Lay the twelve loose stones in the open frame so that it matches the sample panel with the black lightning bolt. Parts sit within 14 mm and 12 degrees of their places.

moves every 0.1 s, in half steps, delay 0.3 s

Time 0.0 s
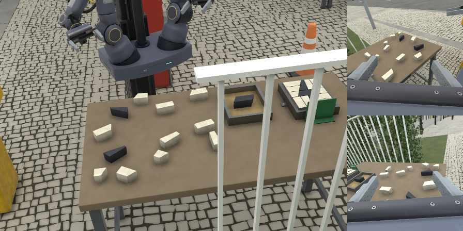C538 R394691630556512418417510445110e403627712 L505683681448528419422522558110e490635784

hold
R500496500 L500494500
R500484500e500484500 L500484500e500484500
R500468500e499466498 L500468500e500466500
R500454500e501454502 L500454500e500454500
R500444500e509456508 L500444500e495456504
R500444500e509456508 L498444501e495458504
R498452501e504456502 L498454501e498458501
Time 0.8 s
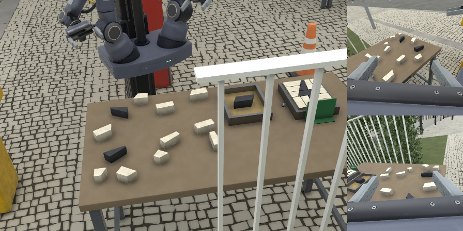C538 R394686630556512418417510445110e404624712 L505679681448528419422522558110e490632784

R500458500e499456498 L500458500e502456499
R500458500e499456498 L500458500e502456499
R500456500e500456500 L500456500e500456500
R498458501e499456498 L500458500e502456499
R500460500e497458500 L500460500e502458499
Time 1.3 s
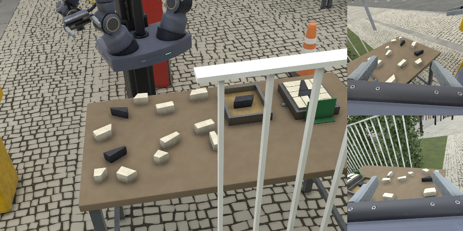C538 R394674630556512418417510445110e405613713 L505666681448528419422522558110e490621785

R500464500e495456496 L500464500e503456498
R500474500e488460491 L500476500e505460496
L500490500
hold
hold
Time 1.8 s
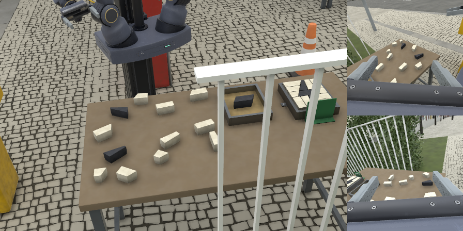C538 R394663630556512418417510445110e405602713 L505656681448528419422522558110e490609784

hold
hold
B502500502
B510502512
B524506528
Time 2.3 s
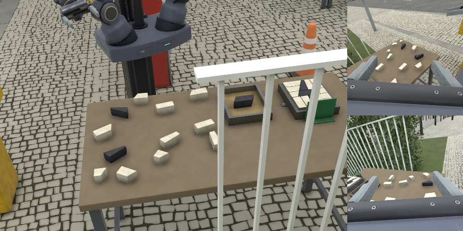C538 R394663630556512418417510445110e403599712 L505656681448528419422522558110e491607784

B538510544
B549513557
B557516568
B560517573
B561517573
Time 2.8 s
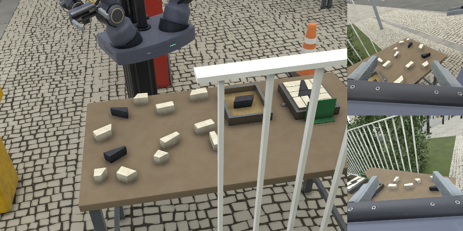C538 R411663619563512423422510438110e411599703 L517655680456528415417522550110e493607781

B558516569
B553515562
B542511551
B529507535
B515503519
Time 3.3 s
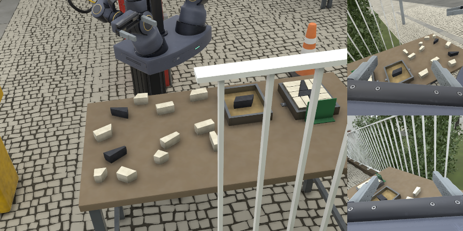C538 R465663594580512441440510420110e443599676 L552656679478528407407522528110e503607772

hold
hold
L497498500
hold
hold
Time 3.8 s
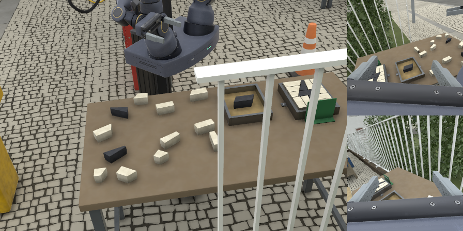C538 R484663589585512448447510416110e459599667 L564656682486528405405522520110e508607769

hold
hold
R491514492503494508460
R481530482508488517460
R471548467512482526460
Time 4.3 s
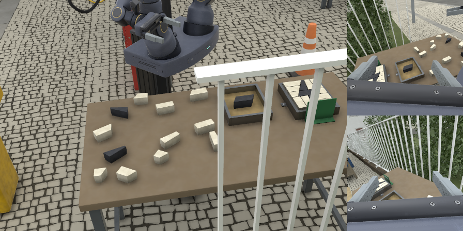C538 R484663589585512448447510416110e459599667 L564655681486528405405522520110e508607769

R463558460515478534500
R455570453515474541460
R447580449516470548460
R445584446514470549473
R442582446511468552500
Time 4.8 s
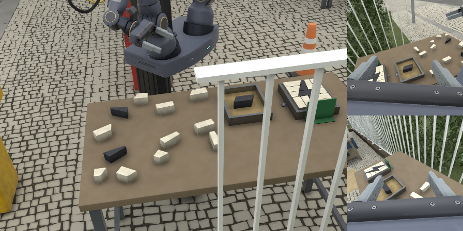C538 R478673582587533463458509410083e453599655 L564655681486528405405522520110e508607769

R441582447508468551500
R439580445507468552500
R438580444502468553500
R438578444499466553500
R437578445497466552500
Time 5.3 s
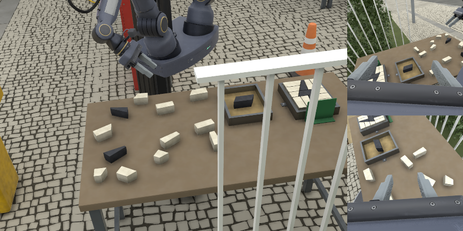C538 R463695568570571491482505402049e443603633 L563655681486528405405522520110e508607769

R434576442495468554500
R436574441492468553500
R436572441488466551500
R435572439485466551500e505538444
R435568439484468549500
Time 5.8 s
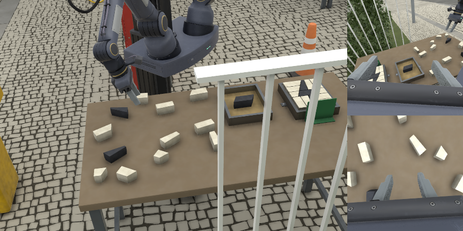C538 R447715553531595505510502401049e438613615 L563655681486528405405522520110e508607769

R436570438483466550500
R439570438480466550500
R449560448481470542500
R459550458482476533500
R470540473484482525500
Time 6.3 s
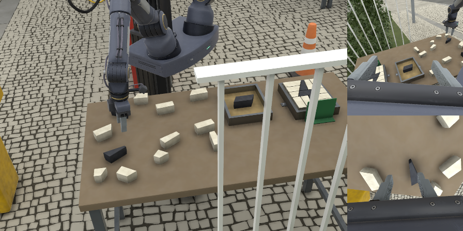C538 R430734536487599495539500408049e441623599 L563655681486528405405522520110e508607769

R481530484488486517500
R490514497494494509500
R497504502498498504500
hold
hold
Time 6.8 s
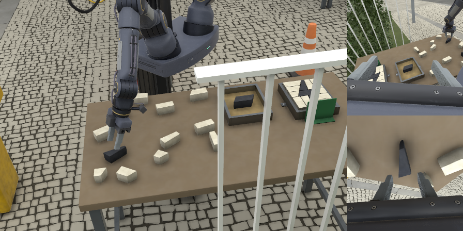C538 R422745527467592478555500417049e449631590 L564655681486528405405522520110e508607769

hold
hold
R498498504
R496496505
hold
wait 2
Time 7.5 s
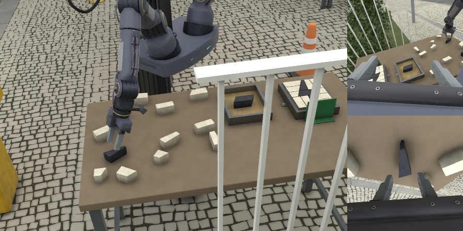C538 R422745527466592478555500417049e450631590 L563655681486528405405522520110e508607769

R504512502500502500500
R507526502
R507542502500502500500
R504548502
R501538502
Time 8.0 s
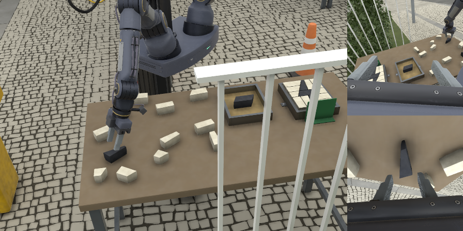C538 R422747527466592478555500416049e450632589 L563655681486528405405522520110e508607769

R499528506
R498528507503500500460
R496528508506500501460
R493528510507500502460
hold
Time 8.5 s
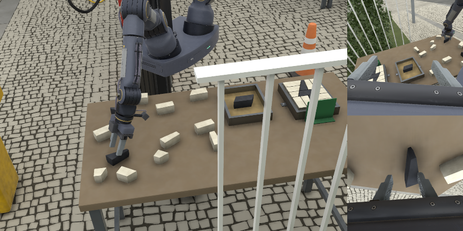C538 R424752526467591475554497416050e452636586 L564656682486528405405522520110e508606769

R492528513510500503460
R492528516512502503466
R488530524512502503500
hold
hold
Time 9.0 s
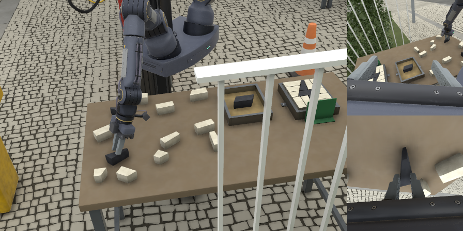C538 R425752525467591473555495417013e453636586 L564656681486528405405522520110e508606769

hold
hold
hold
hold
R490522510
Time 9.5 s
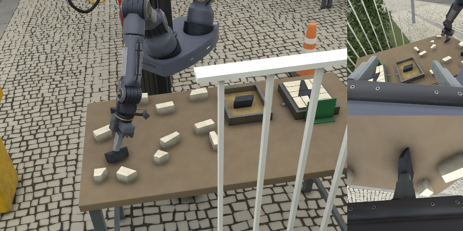C538 R424751526467591475554496416000e453635586 L564656682486528405405522520110e508606769

R490506510507500502540e488500501
R491488504506500501540e486492508
R491472502503500500540e490484513
R498466501501500502540e495480514
R502470503501500502529e497482512
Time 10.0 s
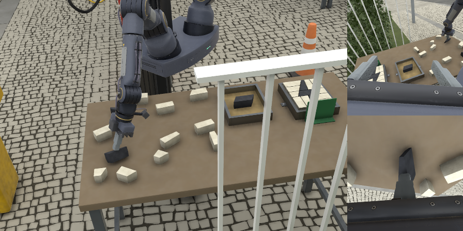C538 R424751528466591477554499416000e452635587 L564656681486528405405522520110e508607769

R502484503500500500500
hold
hold
R498498501
hold
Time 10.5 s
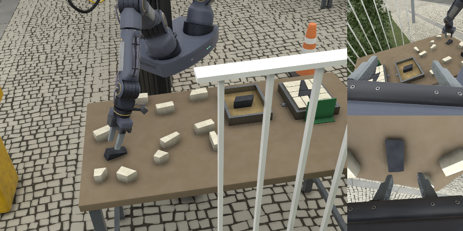C538 R423745527466591478554500416049e450631590 L563655681486528405405522520110e508607769

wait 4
R501500502
hold
hold
hold
R496494508495502506515
R490490513489504516500
R486492521484506525500
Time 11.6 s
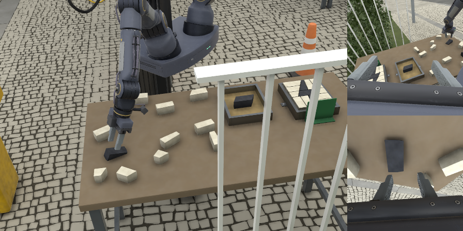C538 R423745527466591478554500416049e450631590 L564655681486528405405522520110e508607769

R482498523480510530500
R486510518478510534500
R490516507479508533500
R493516500482506526500
R493510500486506518500
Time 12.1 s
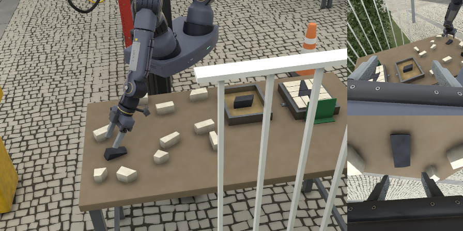C538 R420745531449581470550499413064e465632589 L563655681487528405405522520110e508607769

R496504501493504510500
hold
hold
hold
R498512501498500501500
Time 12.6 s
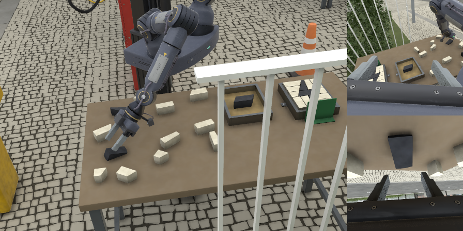C538 R419748531435567464546497411064e495650586 L564655681486528405405522520110e508607769

R497526502
R498534501
R498536501
R498534501
R500532503
R500522503500500500500
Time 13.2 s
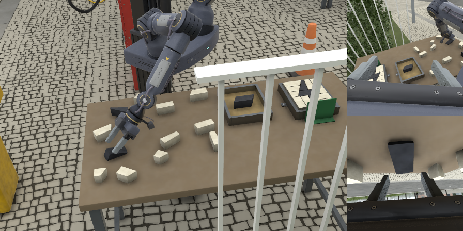C538 R418752531435566464546497411064e498656585 L564655681486528405405522520110e508607769

R500514503
hold
hold
hold
R498498501500500500460
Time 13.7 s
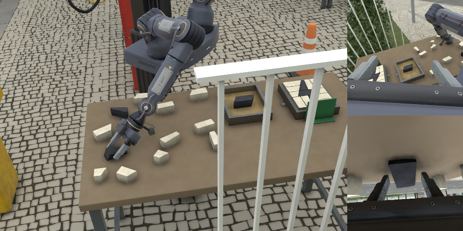C538 R418760531434566464546497411064e500664584 L564655681486528405405522520110e508607769

R498498501500500500460
R498498501500500500460
hold
R501498502500500500460
R501498502500500500460
hold
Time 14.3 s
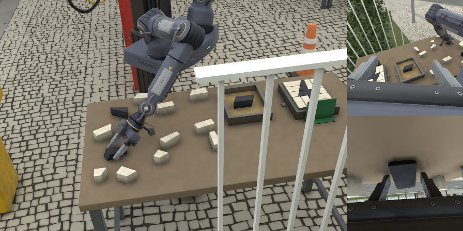C538 R418760531434566464546497411053e500664584 L564655681486528405405522520110e508607769

hold
hold
R498498501
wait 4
R500486503
R500474503500500497500e484464502
R502468506506498488500e439420498
R507472510514498475500e383384497
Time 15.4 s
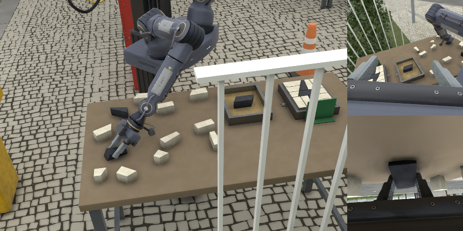C538 R418760531434566464546498411040e500664583 L564655681486528405405522520110e508607769

R518474517521496462500
R530474523525494454500e299376528
R540474527527492450500e308408541
R548480531531490447500e335448543
R552486533532490449500e365478536
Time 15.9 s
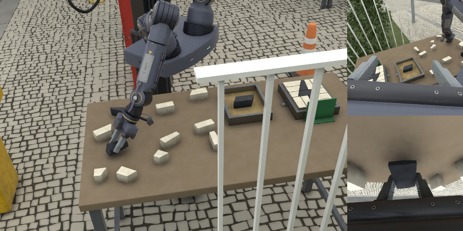C538 R421754533449581471547498412040e479643584 L564655681486528405405522520110e508607769

R555492537533490448500
R556494538533492448500
R556496538533492448500
R557496540533492448500
R554498539535492449500
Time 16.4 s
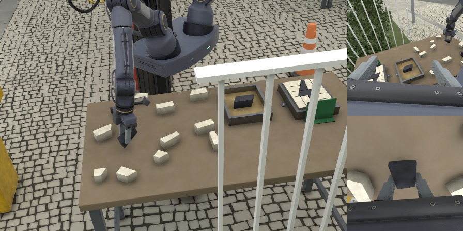C538 R433750541491599494554500416040e440630593 L563655681486528405405522520110e508607769

R553498541537492450500
R553498541537492450500
R553500541539492451500
R549500539537492453500
R545504537538492454500e472594473
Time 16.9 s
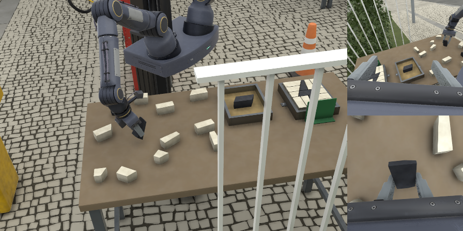C538 R446749551534591525560500420040e426639592 L563655681486528405405522520110e508607769

R541508535537492455500
R530514527533494461500
R523516520528494467500
R512514513522494476500
R507512510515496484500
